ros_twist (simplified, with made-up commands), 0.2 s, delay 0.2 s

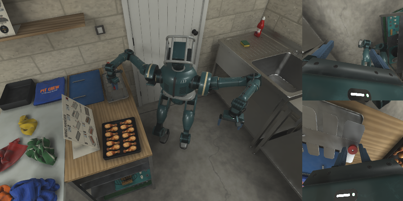R 173 -511 980, -1 -1 -100, 40 92 -1, 37. L 351 411 1026, 0 0 -100, 0 -100 0, 110. Base. Camera 1111 195 1998, -63 -26 -73, -32 95 -6

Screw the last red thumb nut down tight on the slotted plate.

right_twist: {linear: {x: 0.000, y: 0.000, z: 0.000}, angular: {x: 0.00, y: -0.02, z: -2.01}}
right_gripper: {position: 0.015}
left_twist: {linear: {x: 0.000, y: 0.000, z: 0.000}, angular: {x: 0.00, y: 0.00, z: 0.00}}
left_gripper: {position: 0.110}
cmd_vel: {linear: {x: 0.000, y: 0.000}, angular: {z: 0.00}}
